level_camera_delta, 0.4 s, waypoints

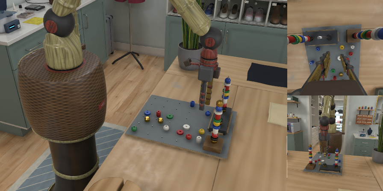R 242 692 1046, 0 100 0, -38 0 -93, 37. Base. Camera 833, 0 53 85, 100 0 0

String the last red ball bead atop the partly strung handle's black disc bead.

R440566425500509500500 B500500500
